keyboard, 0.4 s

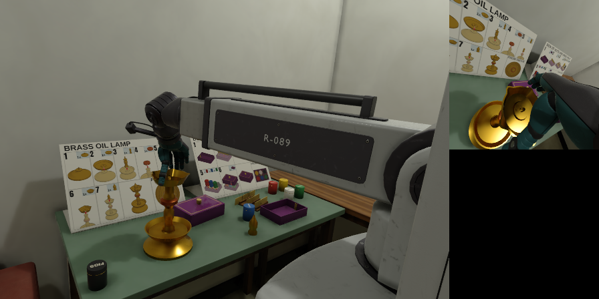R -151 264 768, -1 100 0, 5 0 100, 93, tips 15 -24 116, 21 117 111, 4 118 115, -12 118 111, -29 113 89. Base. Camera 493, 1 22 97, 100 -6 0

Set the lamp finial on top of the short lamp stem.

> d7 r35 w3 q1 index 0 -2 1 middle 0 -1 1 ring 0 -1 1 little 0 -1 1
